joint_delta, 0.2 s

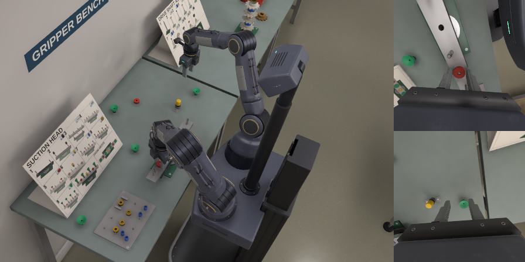R joints 5 29 -25 83 -8 62 -13, 480 -422 132, 0 -1 -100, -16 -99 1, 44. L joints -11 23 14 122 -32 49 -67, 347 108 106, 0 0 -100, -90 43 0, 33. Torso joints 540. Base. Camera -67 1016 1571, 19 -60 -77, -90 -43 12

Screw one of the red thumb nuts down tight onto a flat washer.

R500500500500500500500499 L500501500500500500500504 B500500500
